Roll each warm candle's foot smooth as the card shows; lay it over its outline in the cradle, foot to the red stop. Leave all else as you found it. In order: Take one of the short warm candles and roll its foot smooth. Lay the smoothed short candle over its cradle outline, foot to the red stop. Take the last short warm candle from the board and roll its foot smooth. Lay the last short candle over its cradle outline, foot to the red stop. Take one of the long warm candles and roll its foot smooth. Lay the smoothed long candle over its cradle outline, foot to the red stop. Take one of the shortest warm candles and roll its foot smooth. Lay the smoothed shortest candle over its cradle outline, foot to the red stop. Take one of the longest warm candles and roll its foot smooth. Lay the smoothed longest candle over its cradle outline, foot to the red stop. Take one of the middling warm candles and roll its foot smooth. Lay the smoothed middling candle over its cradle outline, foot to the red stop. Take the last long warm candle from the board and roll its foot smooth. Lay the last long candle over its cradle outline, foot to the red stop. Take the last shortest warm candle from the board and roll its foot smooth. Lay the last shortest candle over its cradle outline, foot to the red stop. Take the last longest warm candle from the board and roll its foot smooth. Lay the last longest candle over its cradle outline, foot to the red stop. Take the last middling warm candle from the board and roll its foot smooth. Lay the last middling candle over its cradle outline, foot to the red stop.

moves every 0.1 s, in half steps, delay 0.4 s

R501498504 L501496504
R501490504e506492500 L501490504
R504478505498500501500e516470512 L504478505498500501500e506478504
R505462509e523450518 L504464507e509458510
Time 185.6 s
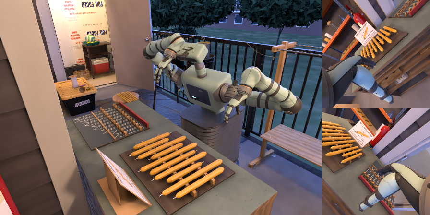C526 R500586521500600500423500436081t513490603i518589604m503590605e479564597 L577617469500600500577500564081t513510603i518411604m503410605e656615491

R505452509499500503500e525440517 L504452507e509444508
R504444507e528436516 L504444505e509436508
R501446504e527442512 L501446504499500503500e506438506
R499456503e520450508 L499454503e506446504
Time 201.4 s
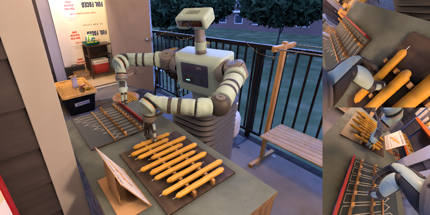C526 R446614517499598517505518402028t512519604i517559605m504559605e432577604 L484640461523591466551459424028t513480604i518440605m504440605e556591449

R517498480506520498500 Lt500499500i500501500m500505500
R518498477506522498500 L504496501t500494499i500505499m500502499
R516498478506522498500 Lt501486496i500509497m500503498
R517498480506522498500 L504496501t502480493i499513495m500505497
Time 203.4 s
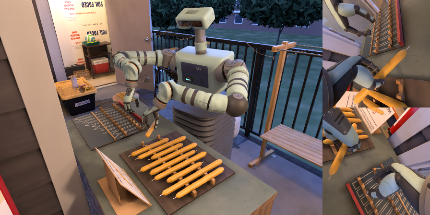C526 R462616496525593528440538430028t512519604i517559605m504559605e437567570 L483627470503598482600496494015t513474604i517447605m503447605e571589442

R517504486 L499494523501452523500
R517504486 L500498521502464518500
R517504486 L501500516502472514500
R517502486 L501502516501476510500
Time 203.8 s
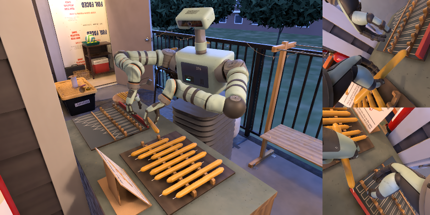C526 R465617492527592528435539435028t512519604i517559605m504559605e439566565 L483625474489598482591517538015t513474604i517447605m503447605e567592444

R517502488 L501504516499480511500
R515502489 L501504515501482510500
R512502492 L500502513501484508500
R507500496 L501502510499488504500
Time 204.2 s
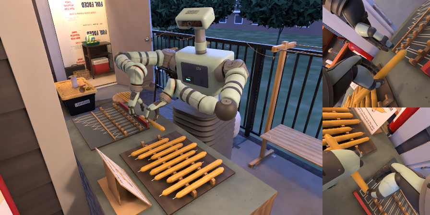C526 R468618489527592528435539435028t512519604i517559605m504559605e441566560 L482625478482596480577526559015t513474604i517447605m503447605e560596448

R504500499
R503498501
hold
hold
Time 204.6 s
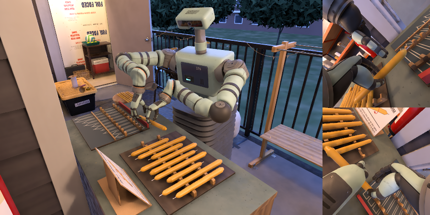C526 R471619486527592528435539435028t512519604i517559605m504559605e442567558 L482626480479595478567531567015t513474604i517447605m503447605e557601451

hold
hold
L501496504
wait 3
R506508506t500499500i500501500m500501500
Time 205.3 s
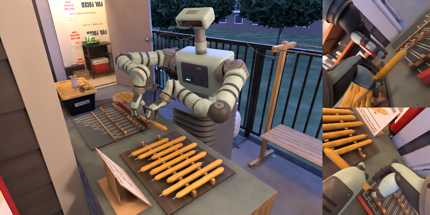C526 R471619486527592528435539435028t512519604i517559605m504559605e442567558 L482627481479595478567531567015t513474604i517447605m503447605e557601451

R509518508497498499500
R509522510 Lt501481493m501506498
R511524509e496526501
R509518508
R506510504
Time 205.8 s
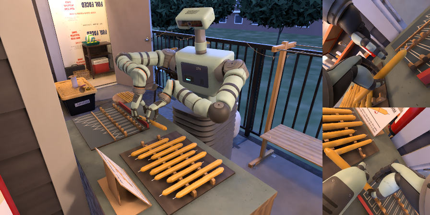C526 R471621487527592528435539434028t512519604i517559605m503560605e442568558 L482627481479595478567531567015t513474604i517447605m503447605e556601451

hold
hold
R503498503500498500500
hold
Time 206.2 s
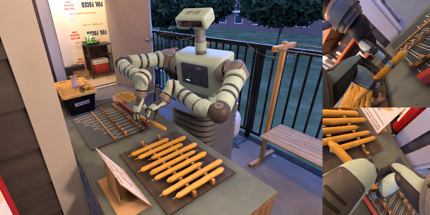C526 R473626488528592527436539434029t512518604i517560605m503560605e441572559 L482627481479595478567531567015t512474604i517447605m504447605e556601451

R501496502
hold
hold
R501498502500504500500t500505500i500495500m500495500
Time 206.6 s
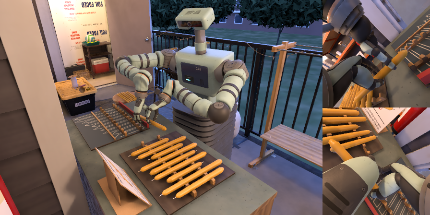C526 R473626488528592528437539433029t512518604i517560605m503560605e441572559 L482627481479595478567531567015t512474604i517447605m504447605e556601451

R501498502500508500500
Rt500505500i500495500m500495500
Rt500504500i500494500m500494500
Rt500504500m500494500
Rt500503499i500498499m500499499
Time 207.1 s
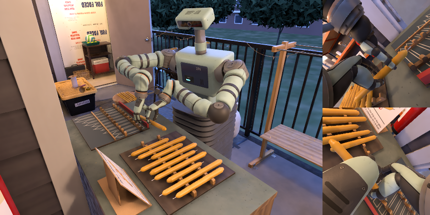C526 R473626488528592527435539435023t512521604i517556605m503557606e441572559 L482627481479595478567531567015t512474604i517447605m504447605e556601451

Rt501511496i500494497m500498498
Rt502519494i500490496m500496498
Rt502520494i500488496m500494498
Rt502519494
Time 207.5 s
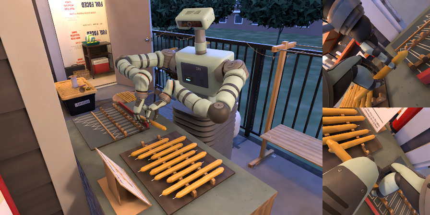C526 R473626488529592527434539435017t512523605i517553606m503553606e441572559 L482627481479595478567531567015t512474604i517448605m504446605e556601451

Ri499487495m500493497 Lt502486495i500510497m500505498
Lt501495499i500503499m500502499
L504496501t500501500i500499500m500499500
L511492496i500499500
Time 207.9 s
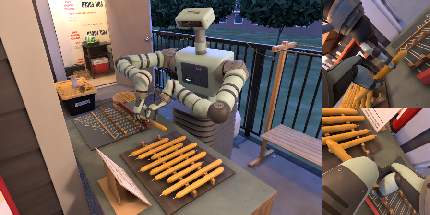C526 R473626488529592527434539435015t513525604i518553605m503553605e441572559 L482627481479595478567531568015t512474604i517447605m504447605e556601451

R503496501 L518486490t499501500i500498500m500498500
L529478484t499502500i500498500m500497500
L537472478t500504500i500496500m500495500
R504498501 L540470474t500504500i500496500
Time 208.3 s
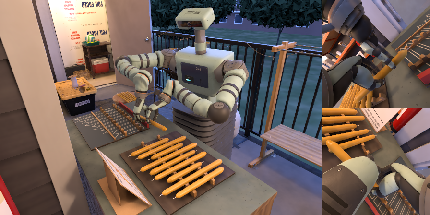C526 R473626488529592527434539435015t513525604i518552605m503553605e441572559 L483626480479595478567531567018t513476604i518446605m504445605e557601450

R504496501500498500500 L539472477499504498500
R500494500499488504500 L531478486500514494500
R497492499497474509500 L521484493499526490500t501501500i500499500
R499490498494456514500 L511492503498536488500
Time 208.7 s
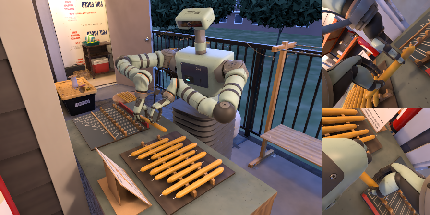C526 R473626488529592527434539435015t513525604i518552605m503553605e441572558 L490621475479595478567531567025t512479604i518442605m504441605e565598446

R499488498494442519500 L506498511498542486500
R499488498492438521500 L504500511497546484500
R499486498492438521500 L504500511497548484500
R499486496492436521500 L504500511497548484500
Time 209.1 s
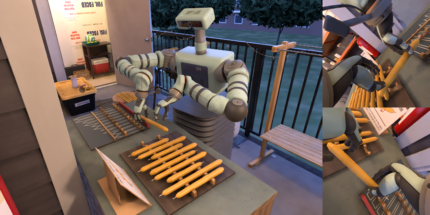C526 R473626488516594529446534423015t513525604i518552605m503553605e441573559 L495618473481596481580526553028t513481604i518440605m504440605e574594442

R501488496494436521500 L504500513498546482500
R501492497494440519500 L500506521498546482500
R501496497494442519500 L497510530497548484500
R501500496494442519500 L492516547497548484500
